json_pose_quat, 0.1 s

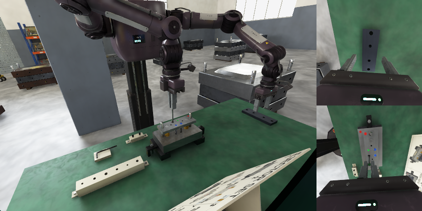R 430 -17 202, 0 0 -100, 100 0 0, 9. L 496 515 66, 0 0 -100, -5 -100 0, 78. Base. Camera 901 -290 481, -82 36 -45, 44 90 -7
{"right": {"position": [0.430, -0.017, 0.202], "rotation": [0.001, 0.708, 0.706, 0.001], "gripper": 0.009}, "left": {"position": [0.496, 0.515, 0.066], "rotation": [0.000, 1.000, -0.026, 0.000], "gripper": 0.078}, "base": [0.000, 0.000, 0.000]}

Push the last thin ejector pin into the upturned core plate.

{"right": {"position": [0.429, -0.017, 0.194], "gripper": 0.000}}
